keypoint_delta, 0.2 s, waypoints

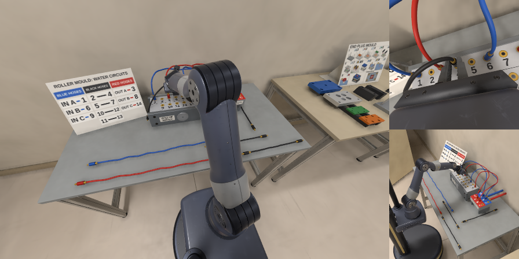R -120 461 687, -14 70 70, 98 0 20, 15. Base. Head -11 50. Camera 1425, 0 77 64, 100 0 0

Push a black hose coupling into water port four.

R500501502515500503486500496 B500500500 E504500
